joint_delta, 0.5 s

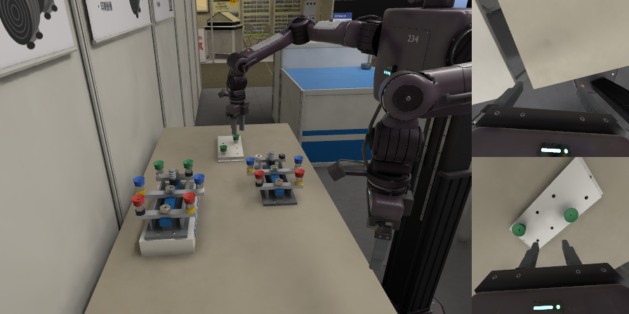R joints 98 62 -123 74 -66 10 -29, 493 -477 109, -1 0 -100, -74 -67 0, 47. L joints 124 69 -135 106 -74 8 92, 436 381 191, 0 0 -100, -52 -86 0, 110. Torso joints 813. Base. Camera 798 792 609, -20 -88 -44, -97 23 -2

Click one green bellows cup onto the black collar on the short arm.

R455494483364535557395500 B500500500
